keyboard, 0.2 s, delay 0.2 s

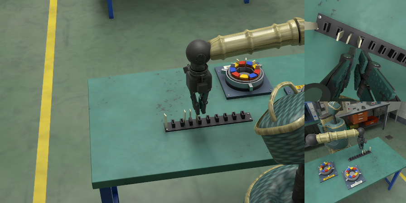R 103 1127 1410, 0 100 -1, 98 0 22, 9. Base. Camera 1234, -4 61 79, 100 6 0

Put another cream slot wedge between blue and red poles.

> a1 f7 w7
